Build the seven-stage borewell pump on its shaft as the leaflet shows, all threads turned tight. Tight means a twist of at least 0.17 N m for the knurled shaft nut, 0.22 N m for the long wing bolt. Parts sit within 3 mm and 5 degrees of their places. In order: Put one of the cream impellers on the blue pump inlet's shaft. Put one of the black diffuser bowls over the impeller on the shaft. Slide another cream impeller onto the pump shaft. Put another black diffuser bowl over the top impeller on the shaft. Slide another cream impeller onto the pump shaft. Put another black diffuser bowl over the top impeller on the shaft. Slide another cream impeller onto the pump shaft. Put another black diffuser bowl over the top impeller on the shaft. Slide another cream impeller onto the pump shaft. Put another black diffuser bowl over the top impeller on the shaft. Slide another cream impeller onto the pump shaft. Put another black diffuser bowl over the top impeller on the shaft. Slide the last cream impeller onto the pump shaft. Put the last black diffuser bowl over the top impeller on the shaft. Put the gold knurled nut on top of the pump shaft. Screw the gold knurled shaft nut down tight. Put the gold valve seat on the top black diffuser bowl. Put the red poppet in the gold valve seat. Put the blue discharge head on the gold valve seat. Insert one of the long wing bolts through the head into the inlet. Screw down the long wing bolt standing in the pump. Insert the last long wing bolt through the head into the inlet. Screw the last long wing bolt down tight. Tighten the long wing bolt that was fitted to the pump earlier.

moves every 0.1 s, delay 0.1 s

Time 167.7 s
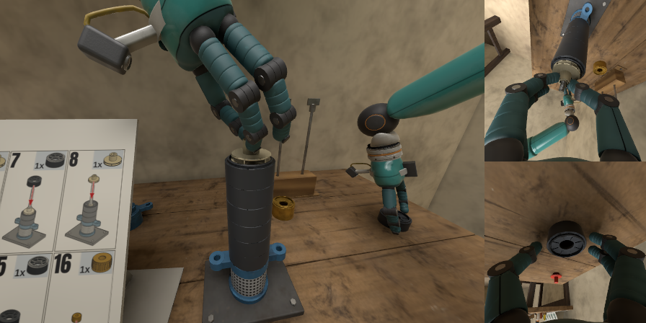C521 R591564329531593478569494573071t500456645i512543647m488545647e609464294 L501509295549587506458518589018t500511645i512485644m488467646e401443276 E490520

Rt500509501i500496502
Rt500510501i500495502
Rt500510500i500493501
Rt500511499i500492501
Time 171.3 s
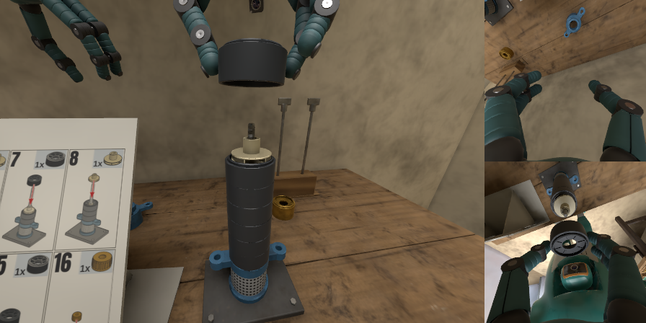C521 R500491290500593462599494484056t500471648i512540650m488549647e570414294 L430487329513593535405502530073t500546645i512456646m488455647e378435249 E490520

L472499514501493502500
R500500500 L484499507
L496500502500499501500
hold
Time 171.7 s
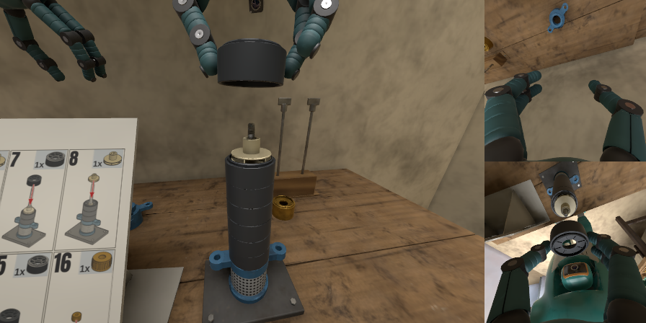C521 R500491289500593462599494485056t500471648i512540650m488549647e570414294 L419487334508593537402500521073t500546645i512456646m488455647e378436248 E490520

L501500500
R500501501
R501505506503500500500
R502509511505500500500
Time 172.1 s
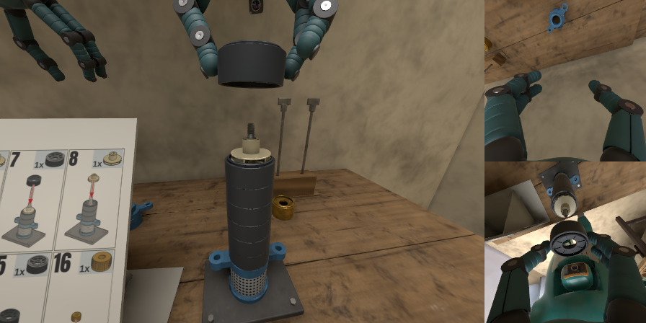C521 R500492291500593464599495485056t500471648i512540650m488549647e570414294 L420487334507593537402500521073t500546645i512456646m488455647e378436248 E490520

R502514508505500501500
R501518504505500501500e497498499
R501519501e494498499
R500519500
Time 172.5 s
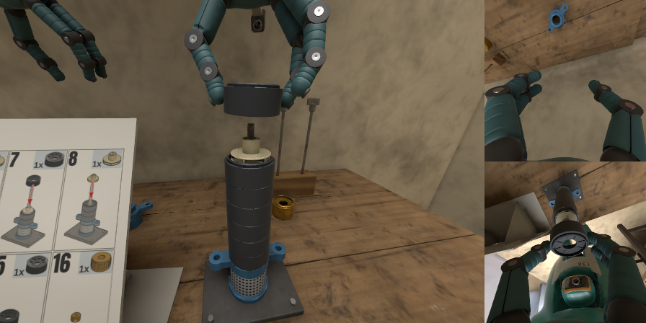C521 R501499293499595470599496484056t500471648i512540650m488549647e569414294 L420487334507593537402499521073t500546645i512456646m488455647e378436249 E490520

R499520500
R500519500
R500516500
R500512500e495501502
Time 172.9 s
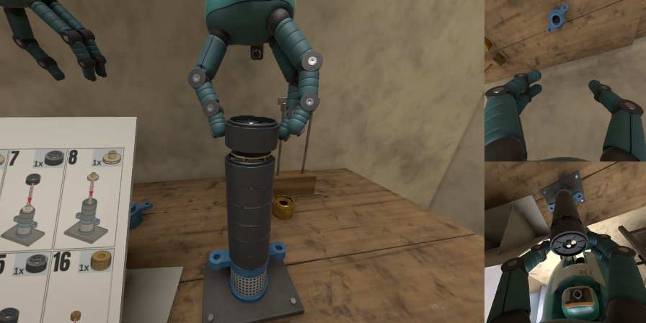C521 R501506293499595470599496484056t500471648i512540650m488549647e567416296 L420487334507593537402500521073t500546645i512456646m488455647e378435248 E490520

R500509500e495500501
R500507500
R500505500
hold
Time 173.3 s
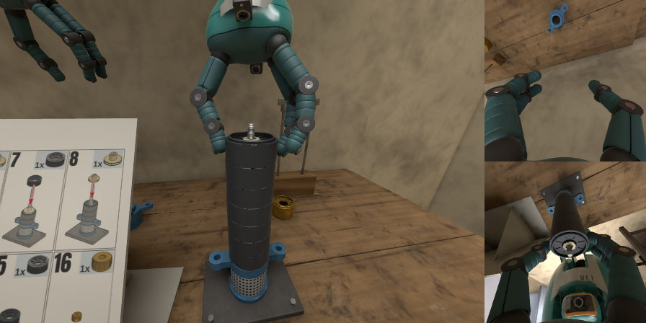C521 R501510293499595470599496484056t500471648i512539650m488549647e565417297 L420487334507593537402500521073t500546645i512456646m488455647e378436249 E490520

hold
R500501500t500505499i500491500
R500500500t500502500i500497500
Rt500499500i500501500m500501500
R500499500t500498500i500502500m500503500
Rt500497500i500503500m500504500
Rt500496500i500504500m500505500
Rt500484498i500508498m500510500
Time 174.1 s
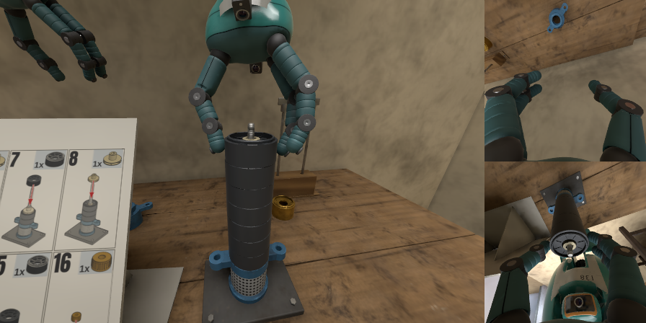C521 R501510293499595470599496484062t500468648i512542650m488552647e566417297 L420487334507593537402500521073t500546645i512456646m488455647e378436248 E490520

R500498500i500503498m500507500
R500491500t500490498i500500498m500502500
R500484500i500498498m500497500
R500481500m500494500
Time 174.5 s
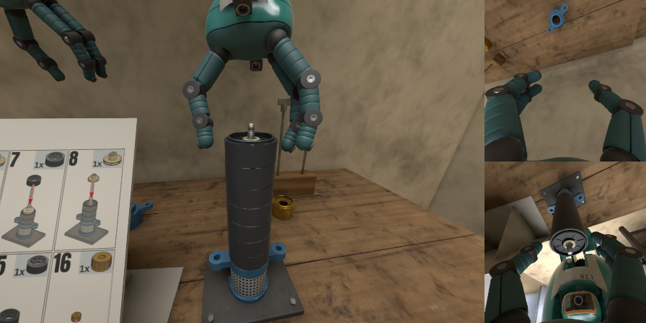C521 R501507293499595470599496484081t500454646i512546648m488558647e567416296 L420487334507593537402500521073t500546645i512456646m488455647e378436248 E490520

R500481501500498500500m500493500
R498482505498489502500m500493500
R497485509495479503500m500493500
R496492512493472504500m500493500
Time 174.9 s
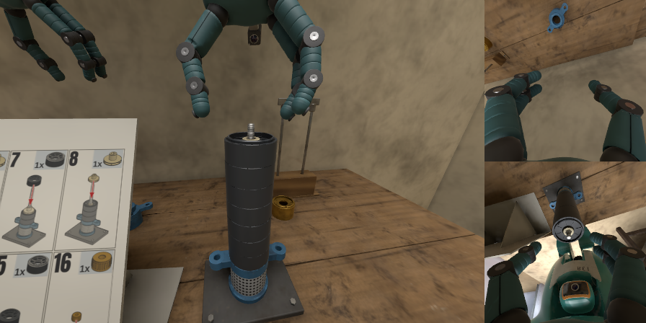C521 R500499295500595468600498496077t500454646i512545647m488551647e567416296 L420487334507593537402499521073t500546645i512456646m488455647e378436249 E490520

R494497514492467505500t500501500e482519514
R493500515491465506500e478520514
R493502514491464506500
R494504514492464506500
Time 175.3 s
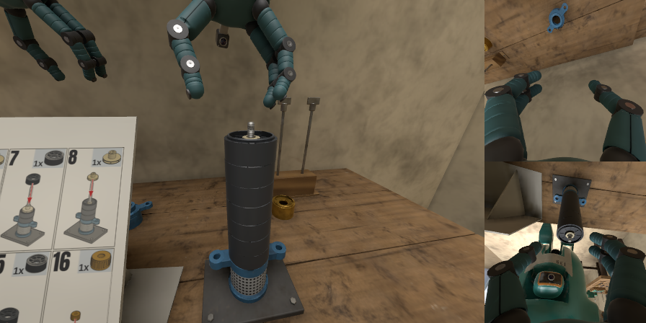C521 R498497300512590459589509544074t500454646i512545647m488545647e558425302 L420487334507593537402499521073t500546645i512456646m488455647e378435248 E490520

R494506514492464506500
R494505514492465506500
R494506513492465506500e472516504
R494506512492464506500
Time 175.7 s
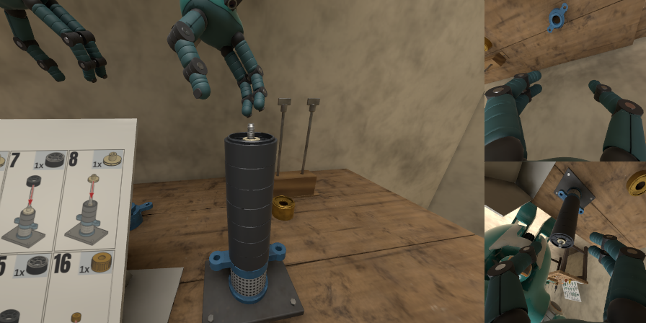C521 R495499307527586457553524582073t500455646i512545647m488545647e547435306 L420487334507593537402499521073t500546645i512456646m488455647e378436248 E490520

R494506512492464506500
R494506513492464506500
R494506512492467505500e477509497
R496504507495480503500e486501496
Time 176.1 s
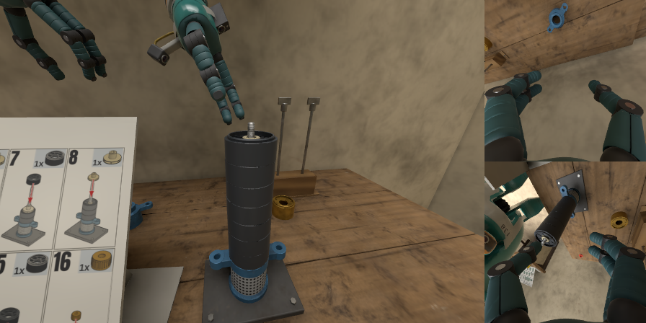C521 R493502312542584465501538592073t500455646i512545647m488545647e537441306 L420487334507593537402499521073t500546645i512456646m488455647e378435248 E490520

hold
R500500500500498500500
hold
R500500499
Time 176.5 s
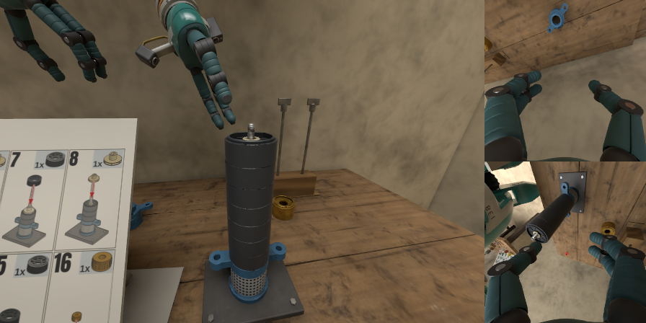C521 R492502314544583467489541591073t500455646i512545647m488545647e535441305 L420487334507593537402500521073t500546645i512456646m488455647e378436248 E490520

hold
hold
R497503505496485503500e490499497
R495506511493470506500e485497494
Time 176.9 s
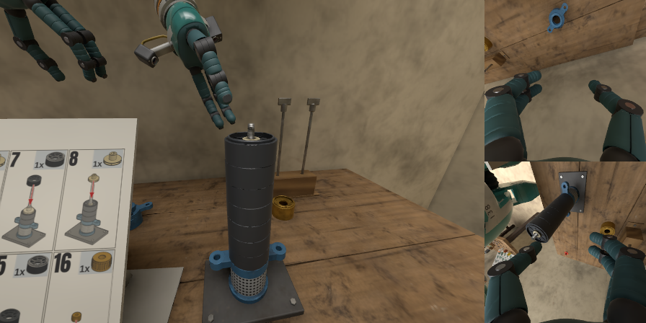C521 R492502314545583468486542590073t500455646i512545647m488545647e534440305 L420487334507593537402499521073t500546645i512456646m488455647e378436248 E490520

R494507512492465506500e482496493
R494506512492464506500e488498494
R495506512492464506500e494502498
R495506512492465506500e497503500
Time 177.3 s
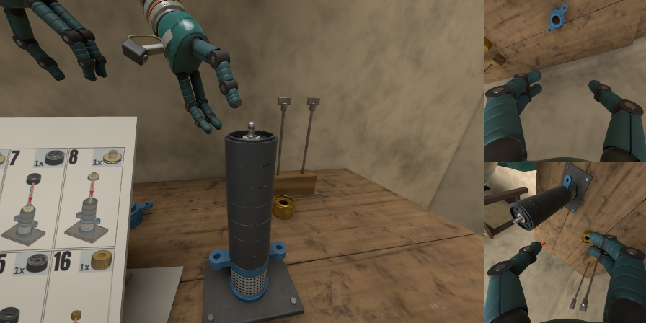C521 R490505319551584483440549563073t500455646i512545647m488545647e528440302 L420487334507593537402500521073t500546645i512456646m488455647e378436248 E490520

R495509511491464506500e499505502
R495506512492464506500e503501502
R496506512492464506500e506501503
R496508512492464506500e510502504
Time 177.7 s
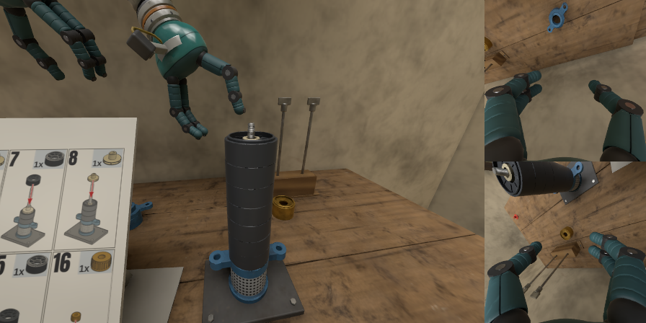C521 R488508325548587498414548515073t500455646i512545647m488545647e529441303 L420487334507593537402500521073t500546645i512456646m488455647e378435249 E490520

R496506512492465506500e511500504
R496509511491465506500e511502505
R496508511491464506500
R496507512492464506500
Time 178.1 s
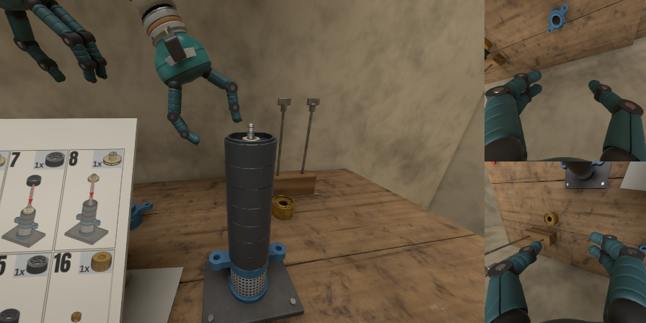C521 R485512331538592510416539462073t500455646i512545647m488545647e535442305 L420487334507593537402500521073t500546645i512456646m488455647e378435249 E490520

R497508512492465506500
R497509511492465506500
R498510511492464506500
R498511510492464506500
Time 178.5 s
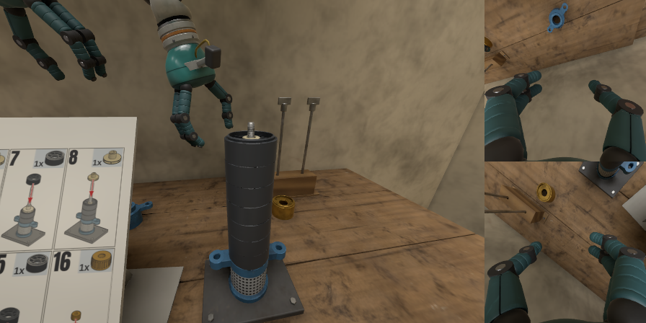C521 R484515335525596514442526423073t500455646i512545647m488545647e540445308 L420487334507593537402500521073t500546645i512456646m488455647e378435249 E490520

R498512509491464506500
R498513508491464506500
R499514506492465506500
R499514505492466506500e510514503
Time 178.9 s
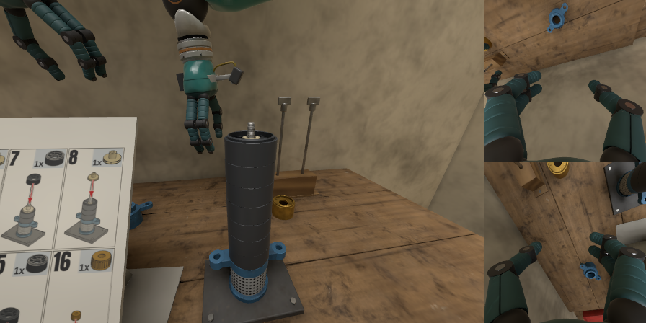C521 R482521339508599508496508400073t500455646i512545647m488545647e549453311 L420487334507593537402500521073t500546645i512456646m488455647e378435249 E490520

R499516504494472505500
R500517504496479503500
R500512502497489501500
R500504501499496501500
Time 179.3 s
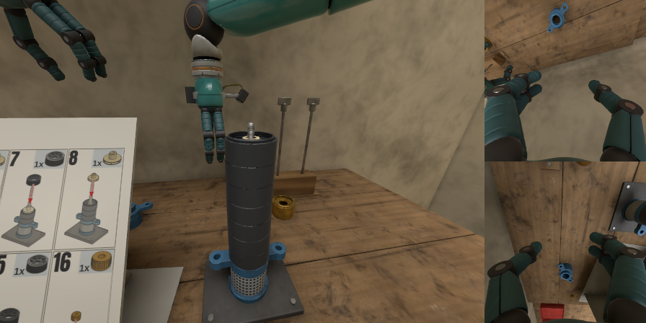C521 R482528340500600501531501405073t500455646i512545647m488545647e550458312 L420487334507593537402500521073t500546645i512456646m488455647e378436249 E490520

R500500500
hold
B500500501
B502501506
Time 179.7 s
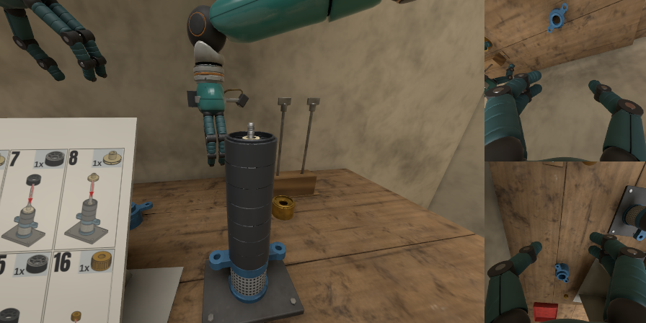C521 R482529341499600500535500406073t500455646i512545647m488545647e550459312 L420487334507593537402500521073t500546645i512456646m488455647e378436248 E490520

B505502517
B507503529
B510503541
B513504551
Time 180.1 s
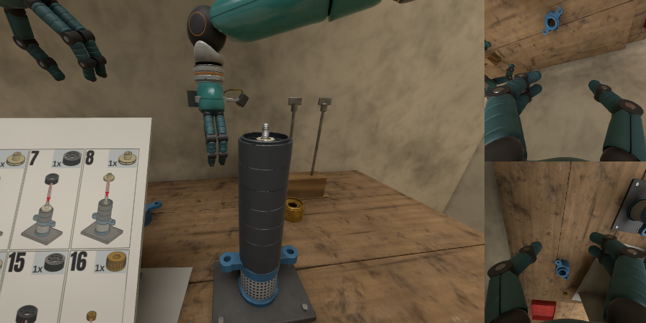C521 R482529341499600500535500406073t500455646i512545647m488545647e550459312 L420487334507593537402499521073t500546645i512456646m488455647e377435248 E490520

B515505559
B516506566
R499500500 B517507571
B518507574
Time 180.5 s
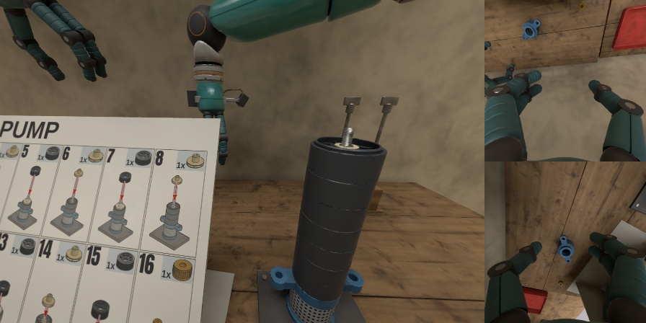C521 R482529341500600500535500406073t500455646i512545647m488545647e547459314 L420487334507593537402499521073t500546645i512456646m488455647e376435246 E490520

B518507575
B518507574
B517507571
B516506566
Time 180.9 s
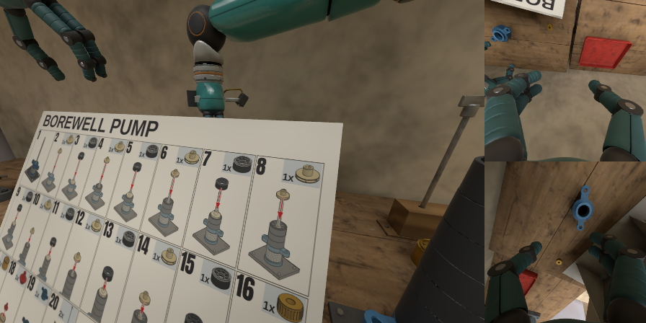C521 R482529341500600500535500406073t500455646i512545647m488545647e547459314 L420487334507593537402500521073t500546645i512456646m488455647e376436246 E490520

B514505560
B512504551
B510503541
B508503530
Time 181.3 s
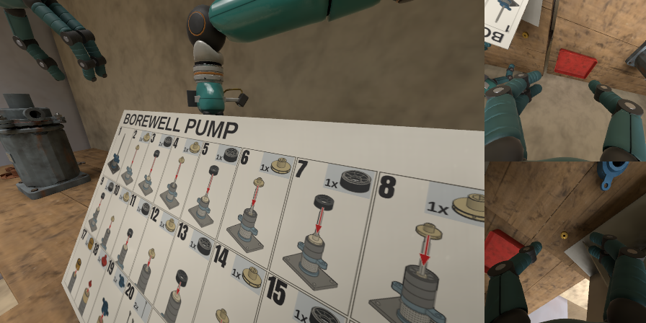C521 R482529341500600500535500406073t500455646i512545647m488545647e549459313 L420487334508593537402500521073t500546645i512456646m488455647e377436247 E490520

B505502519
hold
hold
R501502499i500499500 B500500500
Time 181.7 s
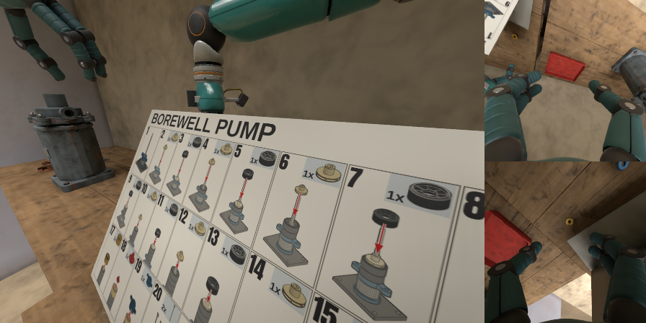C521 R482529341500600500535500406073t500455646i512545647m488545647e551459312 L420487334508593537402500521073t500546645i512456646m488455647e378436248 E490520

R501516500t500509500i500491500m500491500
R502532500t500511500i500488500m500488500
R503543500500501500500t500512500i500488500m500488500
R504545499t500501500i500499500m500499500
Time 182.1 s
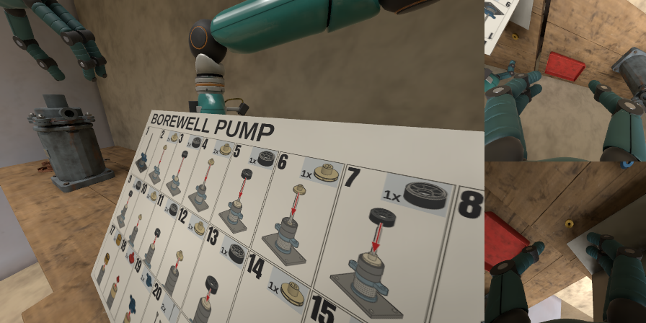C521 R482538340500600500535500406056t500463646i512536647m488536647e551466312 L420487334507593537402500521073t500546645i512456646m488455647e378435248 E490520

R503539499t500507499i500495499m500495499e497519499
R501529500501501500500t500501500i500499500m500498500
R500516500t500508499i500494499m500494499
R500505500500500500500t500502500i500497500m500497500
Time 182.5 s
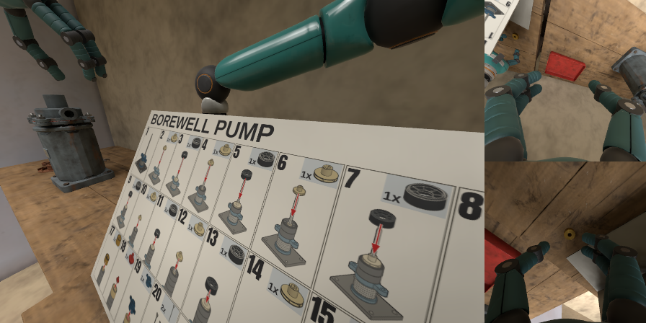C521 R483554340500600500533500406047t500468645i512532646m488532647e549473311 L420487334507593537402500521073t500546645i512456646m488455647e378436248 E490520

Rt500504499i500497499m500497499
Rt500509498i500493499m500492499
R500502499t500499500i500500501m500499500
R499512497i500501501m500501501
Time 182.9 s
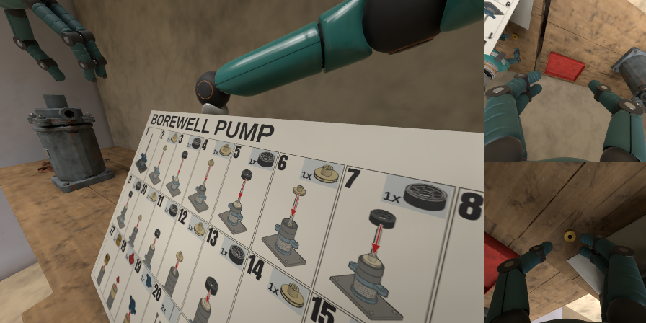C521 R483554340500600500533500406038t500473644i512528646m488528646e549473311 L420487334507593537402500521073t500546645i512456646m488455647e378436248 E490520

R498523495
R499527496
R500524498m500501500
R500514499
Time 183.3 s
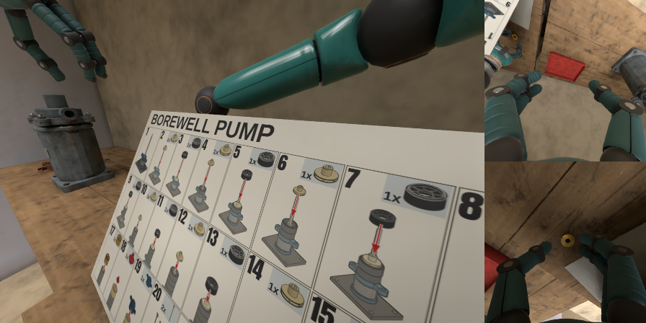C521 R483563339500600500533500406041t500470645i512529647m488528647e548480310 L420487334507593537402500521073t500546645i512456646m488455647e378436248 E490520

R500505500
hold
hold
R499501500t500503501i500496500m500496500
R499502500t500504501i500495500m500495500
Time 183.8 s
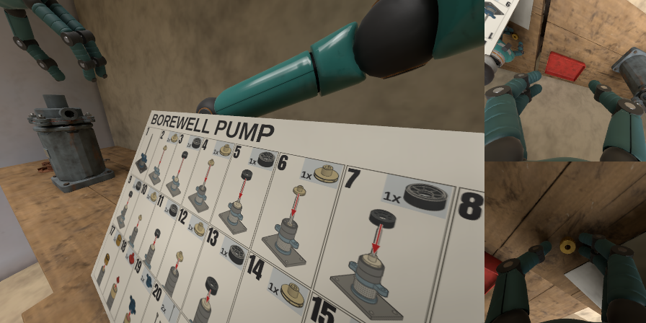C521 R483566338500600500533500406041t500470645i512529647m488529647e547481310 L420487334507593537402500521073t500546645i512456646m488455647e378436248 E490520

R500502500t500504500i500495500m500495500
Rt500505500i500495500m500495500
Rt500505500i500495500m500495500
Rt500505500i500495500m500495500
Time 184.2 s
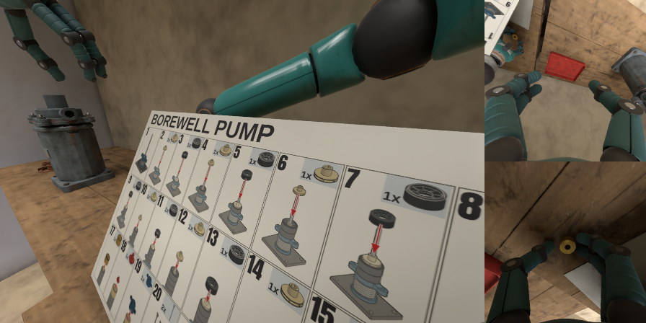C521 R483566338500600500534500406031t500476646i512524646m488523647e547481310 L420487334507593537402500521073t500546645i512456646m488455647e378436249 E490520

Rt500505500i500495500m500495500
Rt500505500i500495500m500495500
Rt500505500i500495500m500495500
Rt500505500i500495500m500495500
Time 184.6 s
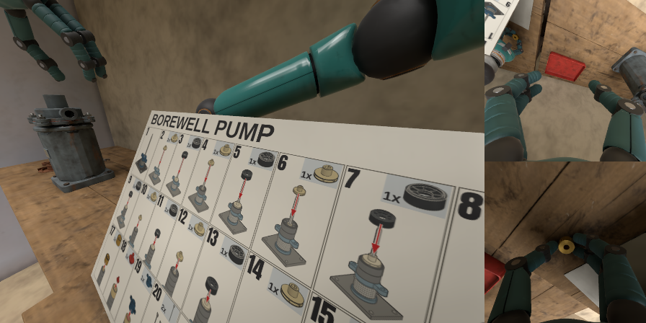C521 R483566338500600500534500406020t500481646i512518646m488518647e547481310 L420487334507593537402500521073t500546645i512456646m488455647e378436249 E490520

Rt500500499i500495500m500500499
Rt500504499i500498500m500497499
Rt500510496i500495497m500493497
Rt500516494i500491496m500489496
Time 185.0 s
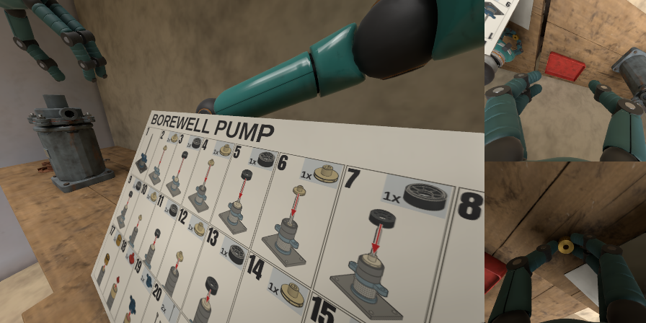C521 R483566338500600500534500406018t500481646i512516647m488517647e547481310 L420487334507593537402500521073t500546645i512456646m488455647e378436249 E490520

Rt500516494i500489496m500487496
hold
R500499500t500514494m500487496
R500487500
